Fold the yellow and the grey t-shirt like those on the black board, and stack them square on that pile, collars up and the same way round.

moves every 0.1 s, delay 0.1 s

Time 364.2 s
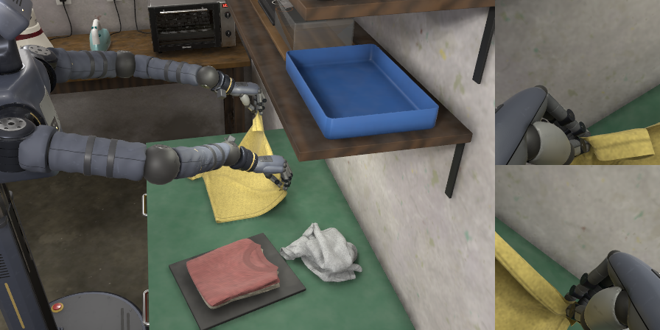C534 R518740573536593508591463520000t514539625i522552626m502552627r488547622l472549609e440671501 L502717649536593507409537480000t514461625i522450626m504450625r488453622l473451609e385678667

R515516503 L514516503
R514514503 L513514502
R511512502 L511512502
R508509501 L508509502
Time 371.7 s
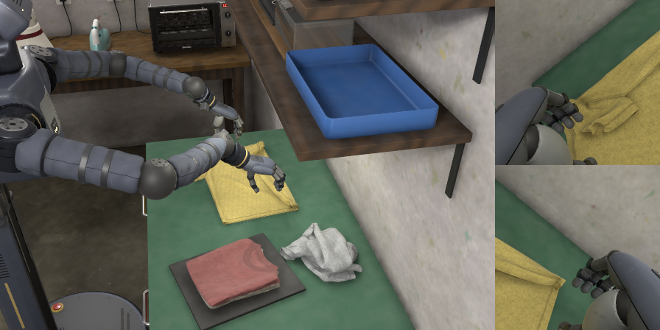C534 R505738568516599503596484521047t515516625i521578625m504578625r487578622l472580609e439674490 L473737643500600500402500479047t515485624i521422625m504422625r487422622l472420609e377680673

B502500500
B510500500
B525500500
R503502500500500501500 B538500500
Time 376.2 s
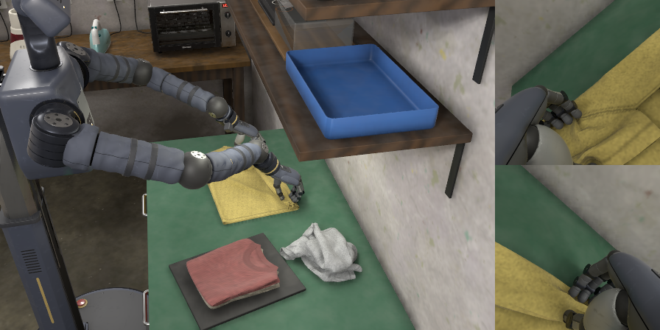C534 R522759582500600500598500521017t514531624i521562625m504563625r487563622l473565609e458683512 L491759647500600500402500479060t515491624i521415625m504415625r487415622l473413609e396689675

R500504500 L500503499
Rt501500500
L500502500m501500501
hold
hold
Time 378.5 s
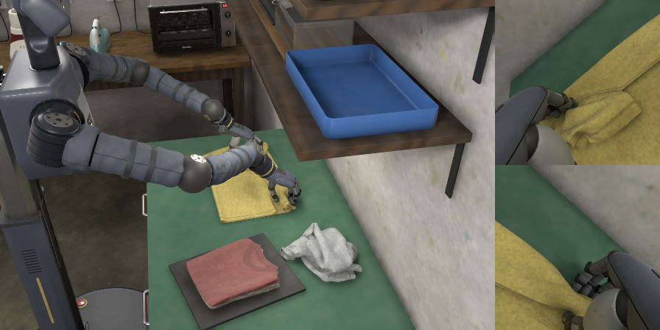C534 R519760581500600500598500521026t516529624i521568625m504571624r488567622l472569610e458684509 L487760646500600500402500479096t515510623i521397625m504395625r487395621l472397603e393689676

Rm500498501r500498500l500498500 Lm501504501
R500499500i500499500r500498500 L500500500
R500495500l500498500 L500496500
R500489500m500499500 L499490500
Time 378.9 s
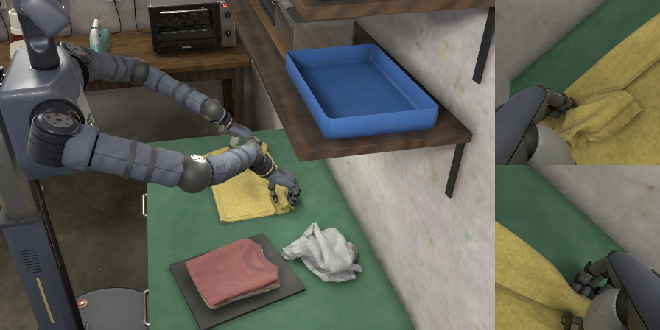C534 R518760581500600500598500521026t515528624i521568625m504569626r488564622l472566610e458684509 L487760646500600500402500479096t515510623i521397625m504396625r487395621l472397603e393689676

R498481499r500499500 L498480499
R494473496 L495472498m500499500
R486468490e507482476 L487468497m499497499
R477468485t500491500i500508500m500506500r500512500l501510500e506481469 L480467496
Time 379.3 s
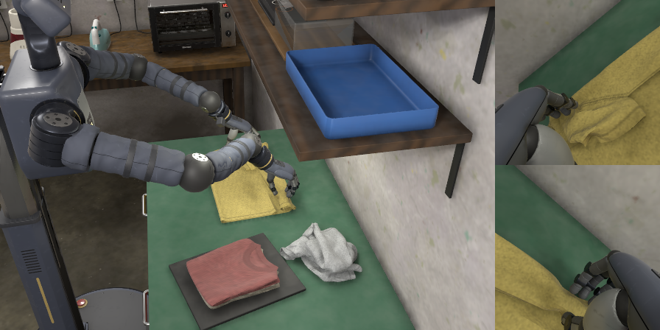C534 R517751580500600500598500521025t515528624i521567625m504569626r488563622l472565610e459681505 L485751646500600500402500479096t515510623i521397625m505398626r487395621l472397603e392686679

R470474482t500486500i500512500m500511500r500513500l501514500e502486466 L475473495m500498500
R467481482l500513500e500490470 L475481495
R479490489r500508500l500509499 L484491497
R493498496 L495498499
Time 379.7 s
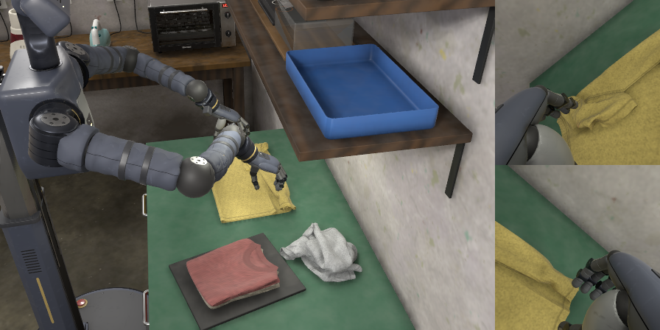C534 R504740573501600500598499521048t515515624i521578625m504579626r488575622l472579610e461674492 L475740643501600500402501479096t515510623i521397625m504396625r487395621l472397603e385680684

hold
hold
hold
hold
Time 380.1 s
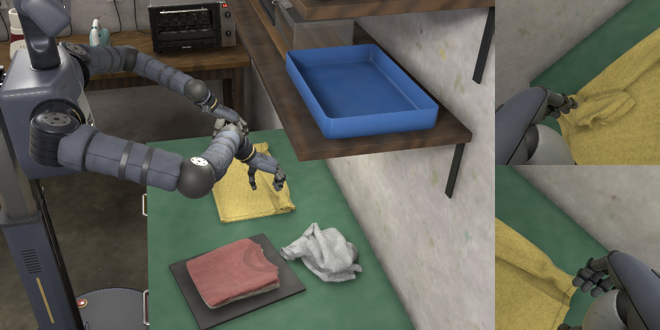C534 R504740573500600500598500521050t515514624i521579625m504580626r488580622l473582609e461674490 L474740643500600500402500479096t515510623i521397625m504396625r487395621l472397603e384680684

L500499499
R500500500 L500499500
hold
hold
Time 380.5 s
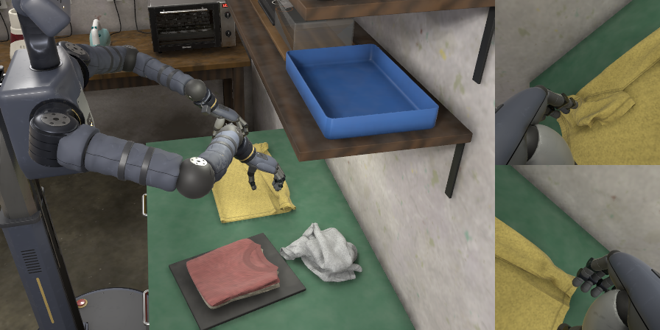C534 R504740573500600500598500521051t515514624i521579625m504580626r488580622l473582609e461674490 L474740643500600500402500479096t515510623i521397625m504396625r487395621l472397603e384680684

hold
R495501498t500506500i500495500m500495500r500495500l500494500 L501501500t500488501i500507500m500508500r500509500l501506503
R491503496 L503503500t500484501i500511500m500511500r500513500l501509504
R486505495i500495500m500494500r500494500l500494500 L505505501t500486501i500511500m500511500r500513500l500509504
R481506493t500501500i500499500m500499500 L506506502t500489500i500510500m500512500r500513500l500507503
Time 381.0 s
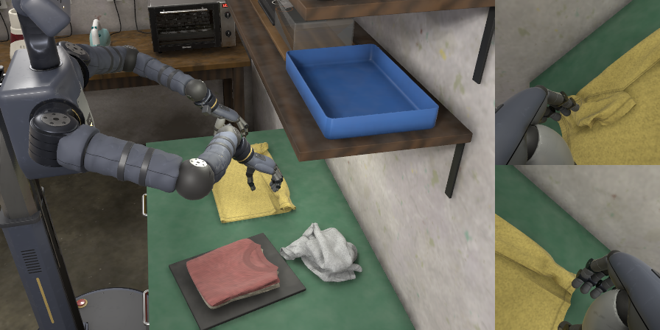C534 R502741572500600500598500521043t515518624i521575625m504576626r488576622l472577609e461674489 L475740643500600500402500479082t515500625i521405626m504402625r487403621l472402606e385680684

R479507492t500508499i500496499m500497499 L506506502t500487500i500511500m500512500r500513500l500510502
R479507492t499502500i500498500m500498500 L506506502t500488500i500511500m500512500r500512500l500517502
R480507493t500507499i500496499m500497499 L506506502t500489500i500511500m500512500r500512500
R480507493t501514497i500492499m500495499 L507507502t500491500i500512500m500512500r500512500l500511500
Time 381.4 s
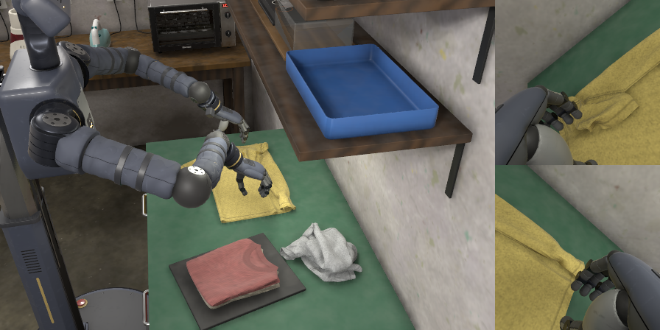C534 R493743569500600500598500521034t515523624i521572625m504572625r488573622l472575609e459677485 L478743644500600500402500479053t515485625i521418626m504417626r487419621l472416609e386682683

R480506493t500498500i500501500m500501500e497503492 L507507502t500491500i500512500m500512500r500506500l500505500
R480507492m500502501e497502492 L506506502t500494499i500505499m500503499r500504500l500505500
R479507492e496505492 L506506502t500499500i500504500m500503500r500503500
R479507493e496505492 L507506502t500495498i500505499m500503499l500503500
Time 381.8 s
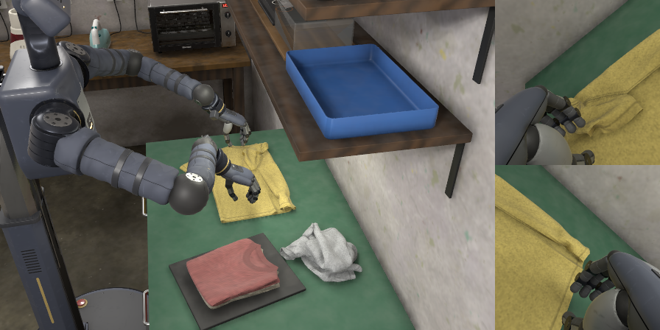C534 R485746565500600500598500521031t515525623i521570625m504571625r488573622l472575609e458679481 L481746645500600500402500479029t515475625i521431625m504430625r487430621l472427610e388683682

R480507492500500500500e496505493 L507506502t501485496i499510498m500506499
R481506492e496505493 L506506502t500497500i500502500m500501500
R482506494e496506493 L506506502t501492498i500503499m500502499
R484505494e497504495 L505504501t499508502i500494501m500499501
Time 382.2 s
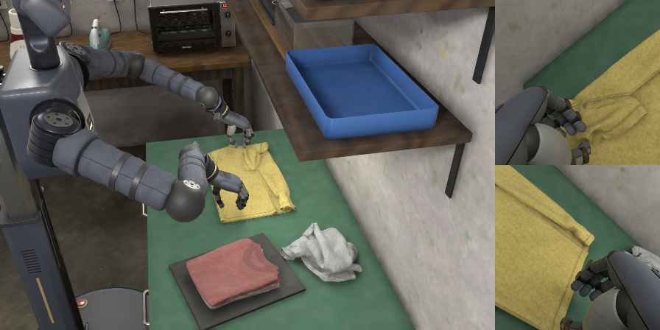C534 R476749562500600500598500521035t515522624i521572625m504572625r488573622l472575609e456681478 L484749646500600500402500479014t516465622i521438624m504434624r487432621l472430610e390684680

R488504495 L504503501
R492503497 L503502501
R496502499
hold
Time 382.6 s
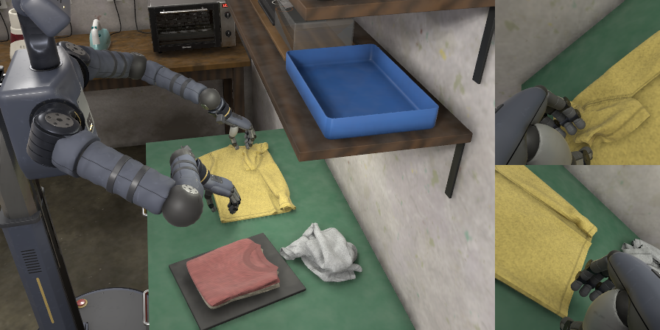C534 R470751560500600500598500521035t515522624i521572625m504572625r488573622l472575609e455683476 L485751647500600500402500479024t515472624i521433625m504433625r487432621l472430610e391685679

hold
R500499500 L499502500
L499505500
L500508500
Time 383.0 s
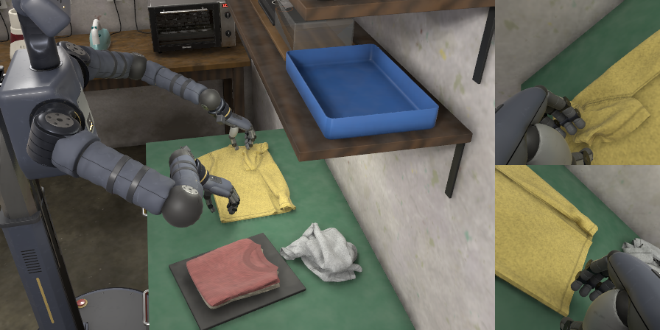C534 R470751560500600500598500521035t515522624i521572625m504572625r488573622l472575609e455683476 L485751647500600500402500479025t515473624i521433625m504433625r487432621l472430610e391685679

L500510500
L499510500
L499510501
L500509501
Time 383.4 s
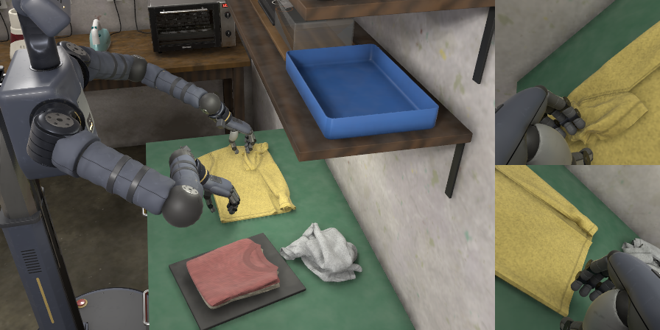C534 R470751560500600500598500521035t515522624i521572625m504572625r488573622l472575609e455683476 L485756647500600500402500479025t515473624i521433625m504433625r487432621l472430610e391687678

L500508500
L500506500
L500504500e502499500
L500502500
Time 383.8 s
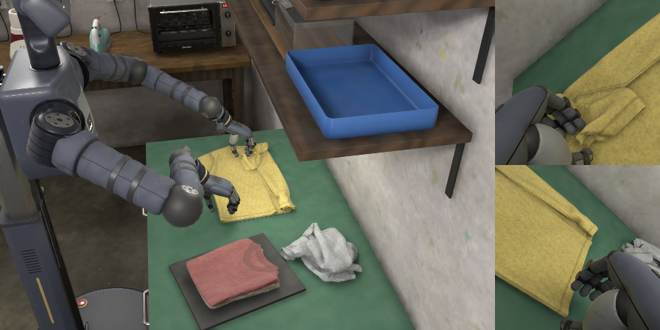C534 R470751560500600500598500521035t515522624i521572625m504572625r488573622l472575609e455683476 L485759647500600500402500479025t515473624i521433625m504433625r487432621l472430610e391689678

hold
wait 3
L500500501
hold
hold
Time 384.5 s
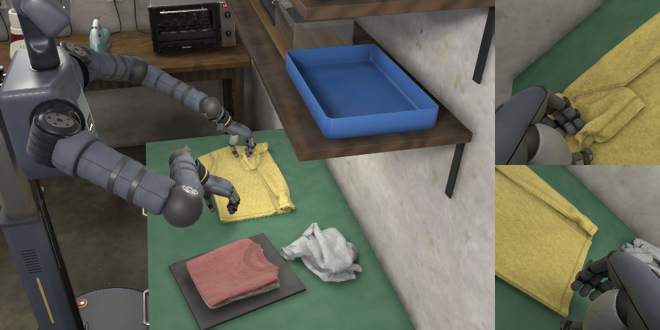C534 R470751560500600500598500521035t515522624i521572625m504572625r488573622l472575609e455683476 L485759647500600500402500479025t515473624i521433625m504433625r487432621l472430610e392688678

hold
Lt500496500i500504500m500505500r500504500l500506500
hold
Lt500496500i500504500m500505499r500504500l500506500
Lt500496500i500504500m500506499r500504500l501507500
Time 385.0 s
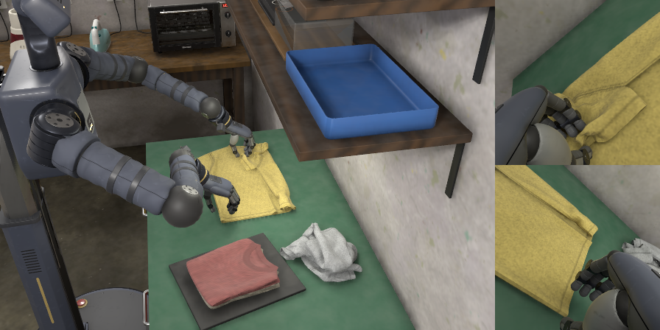C534 R470751560500600500598500521035t515522624i521572625m504572625r488573622l472575609e455683476 L485759647500600500402500479018t515470624i521436625m504437626r487436621l472435610e392688678

Li500504500m500505500r500504500l501506500
Lt500497500i500504500r500504500l500507499
Lt500497500i500505500m500504500r500505500l500506499
Lt500496500i500505500m500505500r500505500l500506500
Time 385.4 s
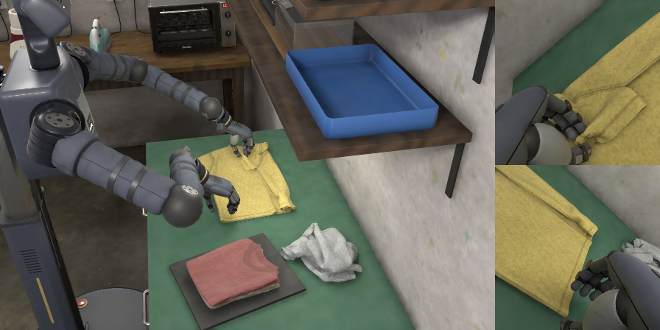C534 R470751560500600500598500521035t515522624i521572625m504572625r488573622l472575609e455683476 L485759647500600500402500479010t515466624i521440625m504442625r487441621l472443609e392688678

Lt500496500i500505500m500505500r500505500l500505500
Lt500496500i500505500m500505500r500505500l500505500
Lt500496500i500506500m500505500r500505500
Lt500495500i500506499m500505499r500505500
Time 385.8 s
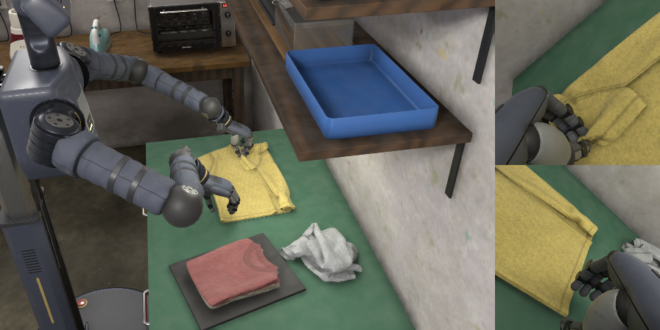C534 R470751560500600500598500521035t515522624i521572625m504572625r488573622l472575609e455683476 L485759647500600500402500479001t515462624i521446626m504448626r487447622l472450609e392688678

Lt500495500i500507498m500505499r500505500
Lt500493499
Lt501493498i500504499m500502499
Lt502487496i499507498m500504498
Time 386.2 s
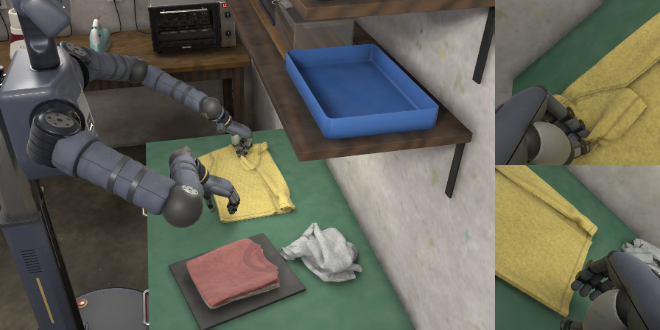C534 R470751560500600500598500521035t515522624i521572625m504572625r488573622l472575609e455683476 L485759647500600500402500479000t514462626i521449626m504450626r487452622l472451609e392688678

Lt502482493i499510496m500506497
Lt502481493i499510496
Li499510496
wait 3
L499499499
L497498499
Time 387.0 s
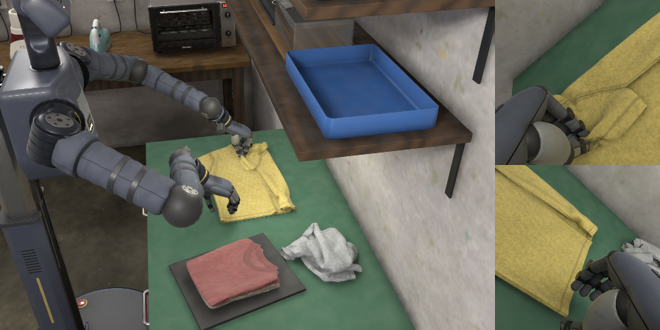C534 R470751560500600500598500521035t515522624i521572625m504572625r488573622l472575609e455683476 L485759647500600500402500479000t514461625i521449626m503450626r487453622l472451609e392688678

L496496498
L495495497
L495496497
L495498497
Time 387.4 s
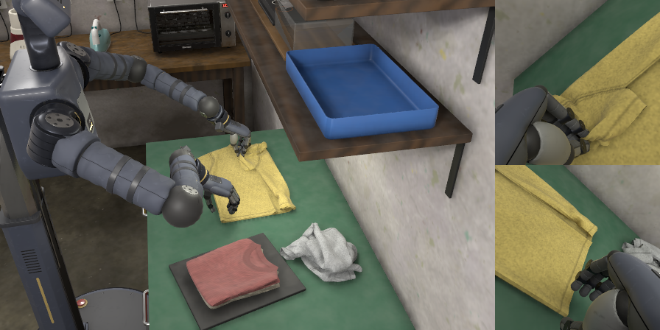C534 R470751560500600500598500521035t515522624i521572625m504572625r488573622l472575609e455683476 L484758647500600500402500479000t514461625i521449626m503450626r487453622l472451609e391688679

L495500497
L494500497
L494500497
L494500496
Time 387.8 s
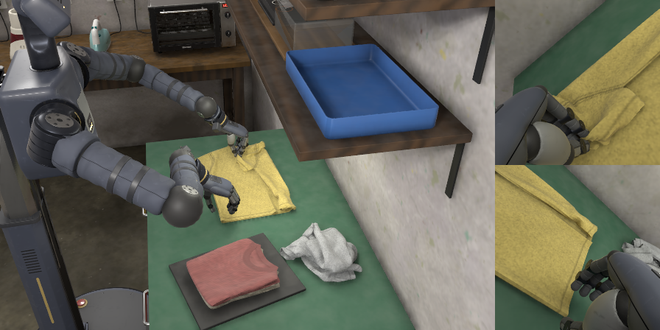C534 R470751560500600500598500521035t515522624i521572625m504572625r488573622l472575609e455683476 L481757645500600500402500479000t514461625i521449626m503450626r487453622l472451609e389688679

L493500496
L493500496
L493500496
L494500497
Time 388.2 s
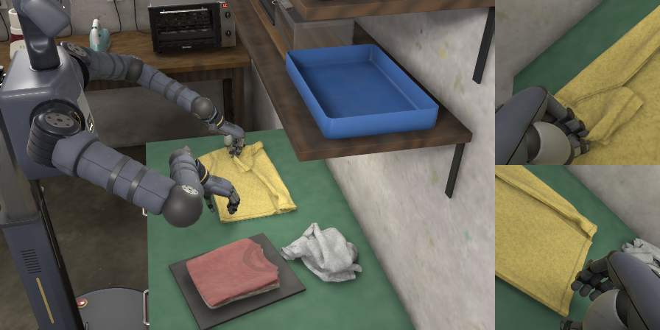C534 R470751560500600500598500521035t515522624i521572625m504572625r488573622l472575609e455683476 L479757644500600500402500479000t514461625i521449626m503450626r487453622l472451609e388688680

L496500498
L497500499
hold
hold
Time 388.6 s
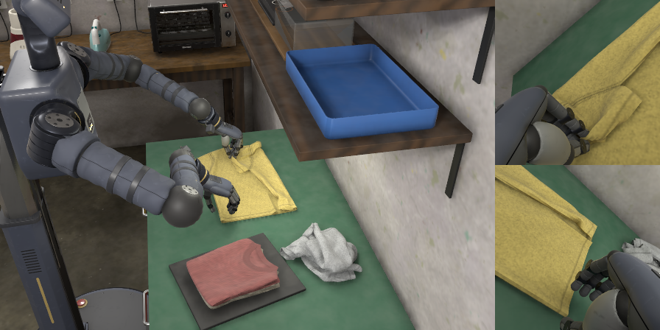C534 R470751560500600500598500521035t515522624i521572625m504572625r488573622l472575609e455683476 L477757643500600500402500479000t514461625i521449626m503450626r487453622l472451609e387688680

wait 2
L502496500
L504492501
L506487502
L508484503
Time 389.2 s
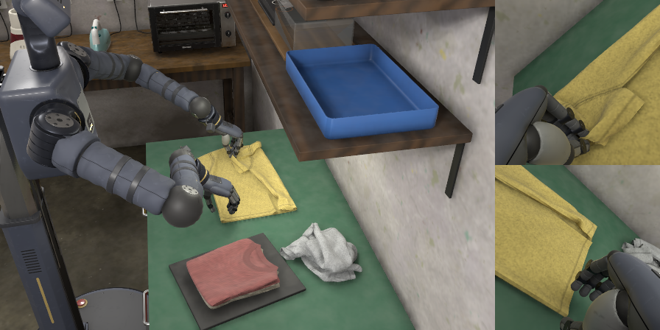C534 R470751560500600500598500521035t515522624i521572625m504572625r488573622l472575609e455683476 L477756643500600500402500479000t514461625i521449626m503450626r487453622l472451609e387687680

L509483503
L510484503
L510485504
L510486504
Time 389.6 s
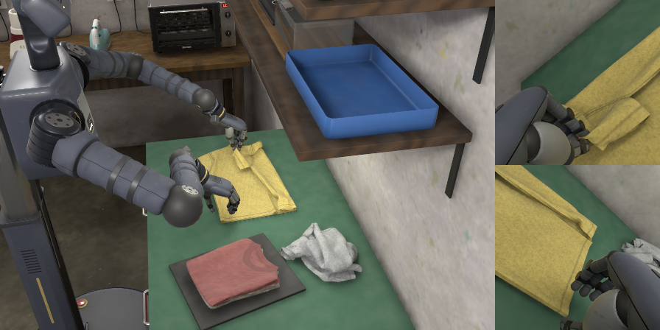C534 R470751560500600500598500521035t515522624i521572625m504572625r488573622l472575609e455683476 L481749644500600500402500479000t514461625i521449626m503450626r487453622l472451609e389685681

L512485504e507491500
L512485504500500499500
L513485504500500498500
L513486504501500498500
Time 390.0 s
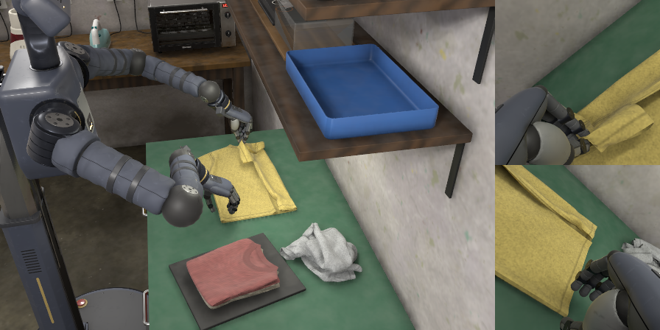C534 R470751560500600500598500521035t515522624i521572625m504572625r488573622l472575609e455683476 L486742646501600500402501479000t514461625i521449626m503450626r487453622l472451609e392682681

L514487504501500497500
L514488505
L514490505500500497500
L515492505
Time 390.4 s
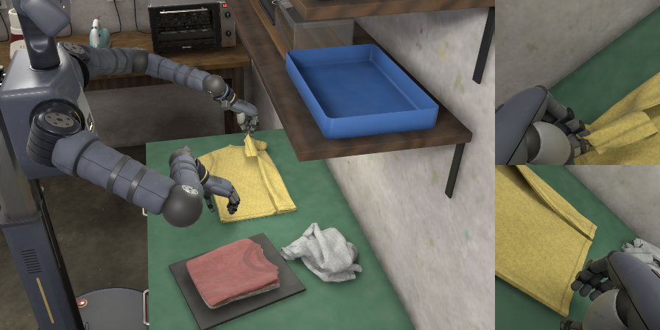C534 R470751560500600500598500521035t515522624i521572625m504572625r488573622l472575609e455683476 L492737648504600501402504479000t514461625i521449626m503450626r487453622l472451609e395680680

L515494504501500498500
L516496504501500497500
L516497505
L516497505500500498500
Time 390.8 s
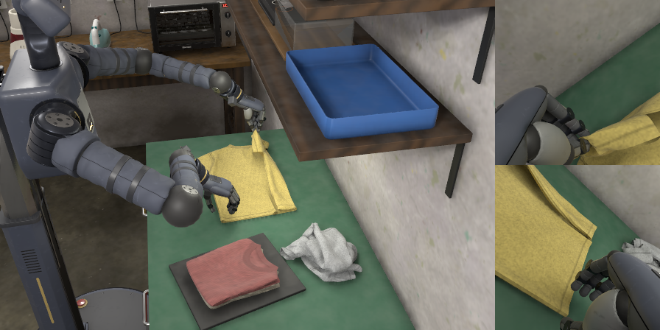C534 R470751560500600500598500521035t515522624i521572625m504572625r488573622l472575609e455683476 L499734650508600502403508479000t514461625i521449626m503450626r487453622l472451609e398680678

L517498505501500498500
L517498504501500498500
L518498504500499498500
L518498504500500498500e512496493
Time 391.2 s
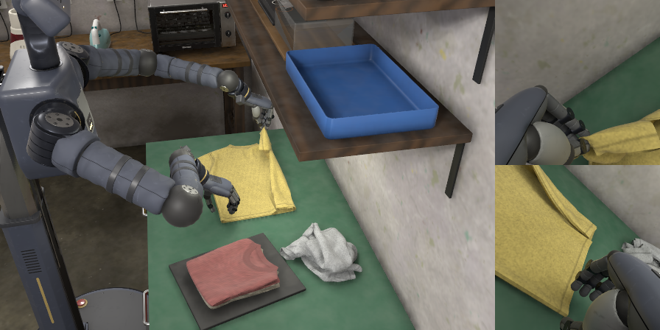C534 R470751560500600500598500521035t515522624i521572625m504572625r488573622l472575609e455683476 L507733653510599502403510479000t514461625i521449626m503450626r487453622l472451609e402680675

L516499505501500498500
L514499504501500498500
L511500503
L508500502500500499500
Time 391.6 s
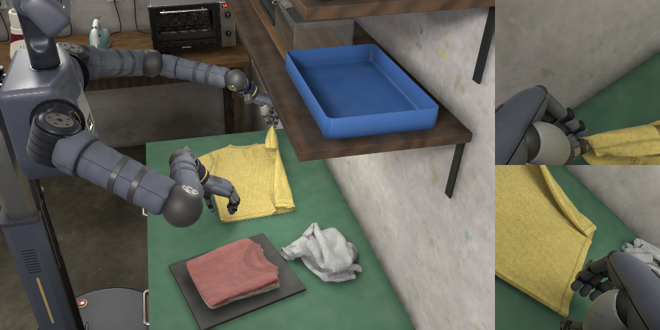C534 R470751560500600500598500521035t515522624i521572625m504572625r488573622l472575609e455683476 L514733655513599503403513479000t514461625i521449626m503450626r487453622l472451609e407679672

hold
hold
hold
L500500500
hold
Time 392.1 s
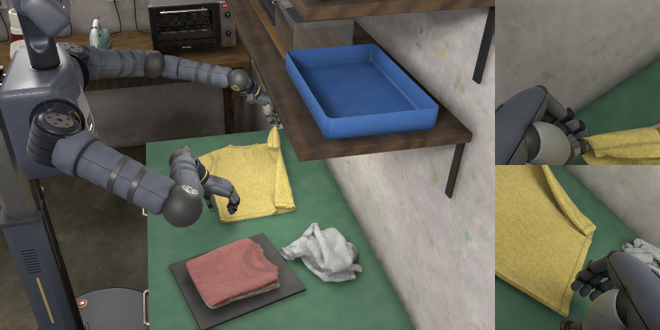C534 R470751560500600500598500521035t515522624i521572625m504572625r488573622l472575609e455683476 L516733655513599503403514479000t514461625i521449626m503450626r487453622l472451609e409680671

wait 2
L500499500500502500500
L501499500500504499500
L503500501500506499500
L503501501500508500500
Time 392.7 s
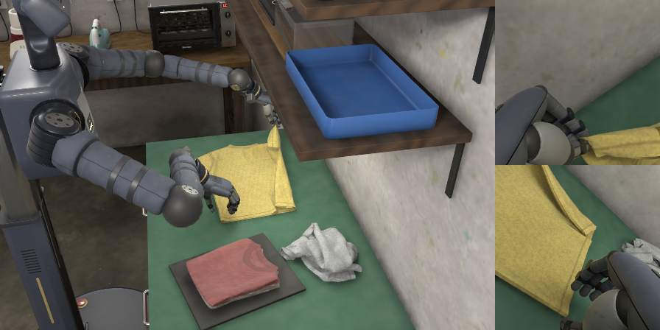C534 R470751560500600500598500521035t515522624i521572625m504572625r488573622l472575609e455683476 L517732655514599503403514482000t514461625i521449626m503450626r487453622l472451609e409679671

L503500501500509500500
L503499501500509499500
L504499501500509499500
L504499501500509499500
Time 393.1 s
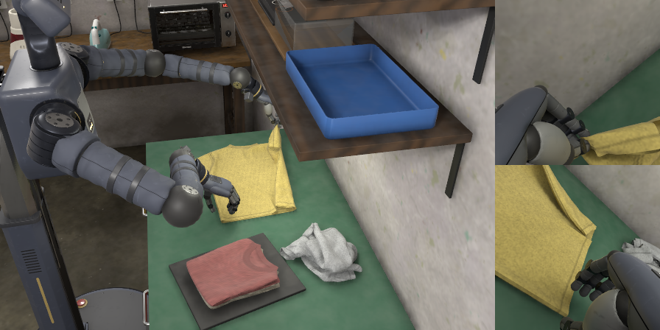C534 R470751560500600500598500521035t515522624i521572625m504572625r488573622l472575609e455683476 L518733656515599501401515495000t514461625i521449626m503450626r487453622l472451609e409679671

L504500501500509499500
L503500501500509499500
L503500501500509500500
L503500501500509500500
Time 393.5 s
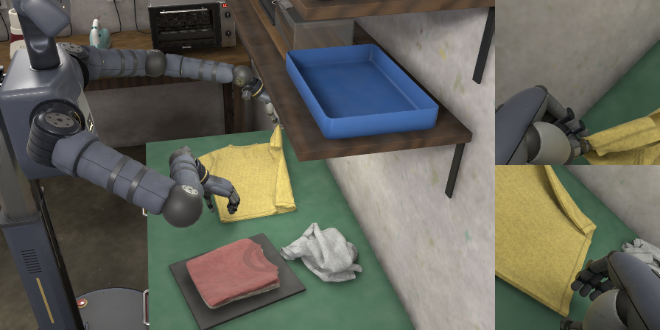C534 R470751560500600500598500521035t515522624i521572625m504572625r488573622l472575609e455683476 L520733656516599499402516508000t514461625i521449626m503450626r487453622l472451609e410679670

L503499501500509499500
L503500501499509499500
L503500501499508499500
L503500501500507499500
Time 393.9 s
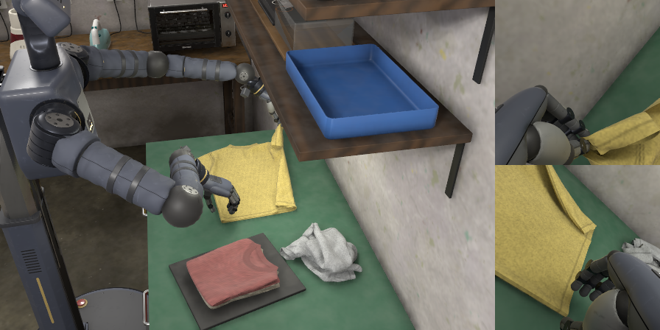C534 R470751560500600500598500521035t515522624i521572625m504572625r488573622l472575609e455683476 L521733656516599496404517522000t514461625i521449626m503450626r487453622l472451609e412679668

L502500500501505500500
L501500500500503500500
L501499500
L500500500500501500500
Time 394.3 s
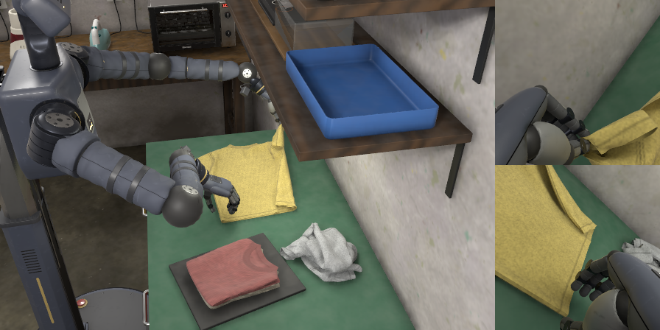C534 R470751560500600500598500521035t515522624i521572625m504572625r488573622l472575609e455683476 L522733657517598495406517529000t514461625i521449626m503450626r487453622l472451609e414680666

hold
hold
L500499500
L499500499
L496501499500499501500
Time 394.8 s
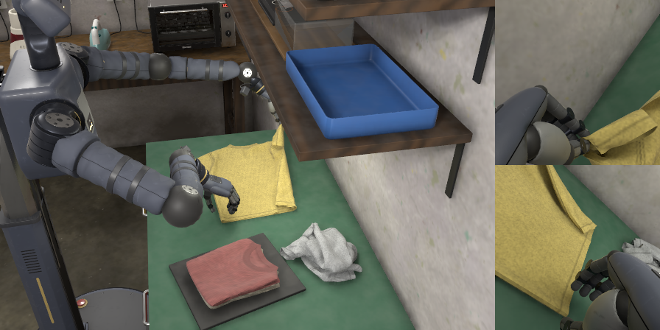C534 R470751560500600500598500521035t515522624i521572625m504572625r488573622l472575609e455683476 L522733657517598495406517530000t514461625i521449626m503450626r487453622l472451609e414680665

L491502498501499502500e493496508
L488502497501499502500
L486503496501498502500
L485504495500498502500
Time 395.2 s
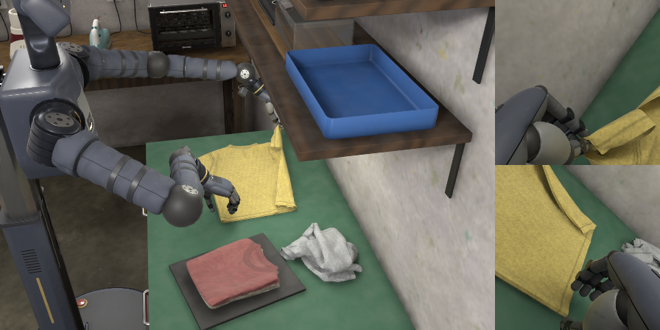C534 R470751560500600500598500521035t515522624i521572625m504572625r488573622l472575609e455683476 L519733656515599496405515529000t514461625i521449626m503450626r487453622l472451609e411679668

L486504495500499502500
L486504496501499503500
L486504496501498503500
L485504496500498502500
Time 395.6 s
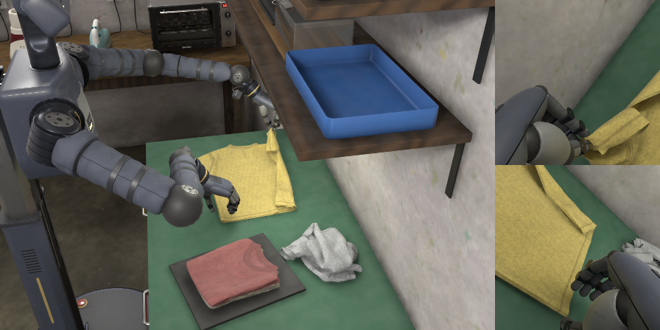C534 R470751560500600500598500521035t515522624i521572625m504572625r488573622l472575609e455683476 L513735654511599497404512527000t514461625i521449626m503450626r487453622l472451609e407679672

L485505497500499502500
L486504496501499502500
L486504496501498503500
L486505496
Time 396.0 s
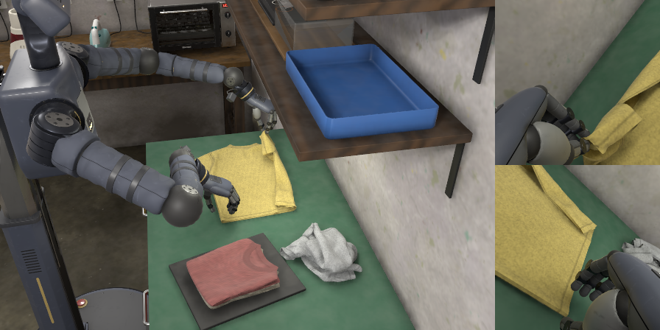C534 R470751560500600500598500521035t515522624i521572625m504572625r488573622l472575609e455683476 L506737652508600498403508524000t514461625i521449626m503450626r487453622l472451609e402679676

L486506497500499502500
L487507497500498502500e494498505
L488507497500498503500
L489508497501498502500
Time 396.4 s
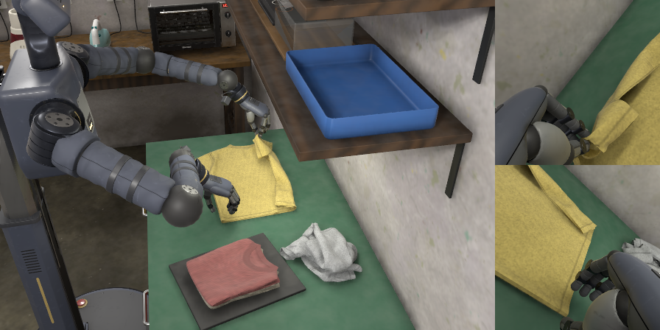C534 R470751560500600500598500521035t515522624i521572625m504572625r488573622l472575609e455683476 L500740650505600499402505522000t514461625i521449626m503450626r487453622l472451609e399679678

L488510496501498502500
L489510497500498502500
L490511497500499502500
L490512497500499502500
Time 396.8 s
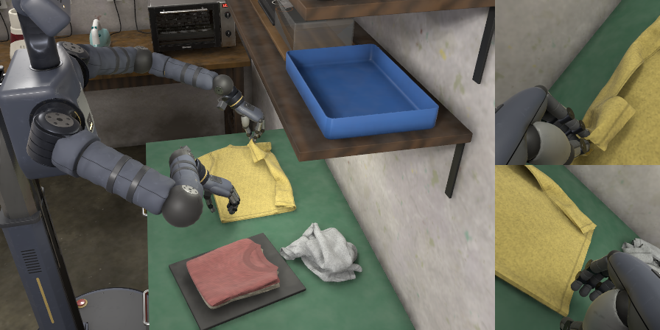C534 R470751560500600500598500521035t515522624i521572625m504572625r488573622l472575609e455683476 L495744649502600500402502519000t514461625i521449626m503450626r487453622l472451609e396679679

L491512497500498501500
L492512498
L492513498500499500500
L493514498500498500500
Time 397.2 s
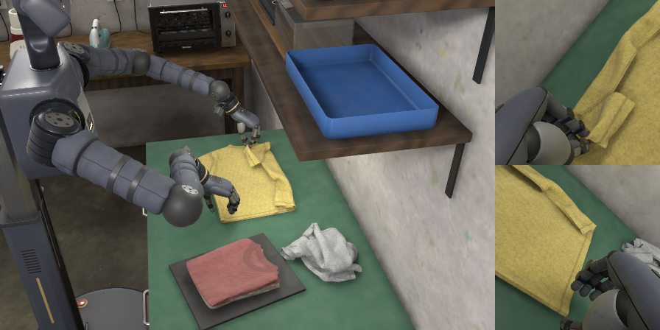C534 R470751560500600500598500521035t515522624i521572625m504572625r488573622l472575609e455683476 L491749648500600500401500516000t514461625i521449626m503450626r487453622l472451609e394681679

L494514498
L495512498500499500500
L497510499
L498508499500499500500
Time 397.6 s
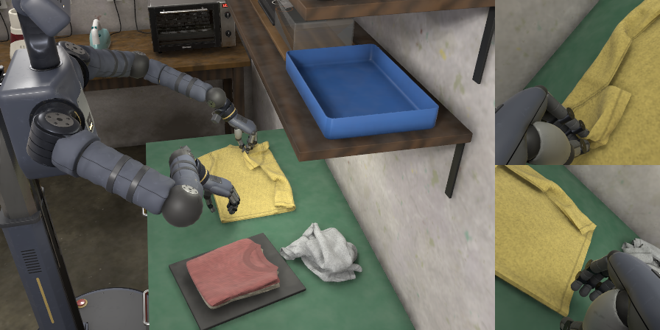C534 R470751560500600500598500521035t515522624i521572625m504572625r488573622l472575609e455683476 L488755647500600500401500514000t514461625i521449626m503450626r487453622l472451609e393684679

L498505500
hold
L500500500
hold
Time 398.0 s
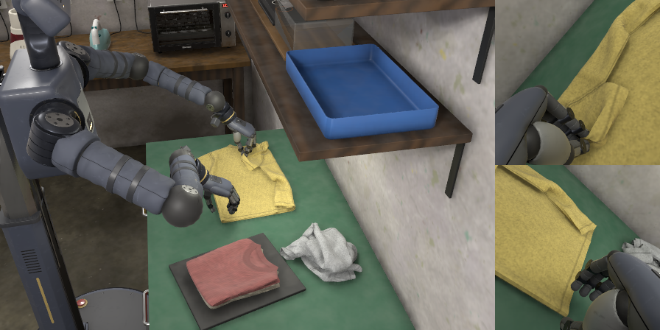C534 R470751560500600500598500521035t515522624i521572625m504572625r488573622l472575609e455683476 L488758647500600500401500513000t514461625i521449626m503450626r487453622l472451609e392685679

hold
L499500500
L498500500
L496501501
L495501501
L495501502
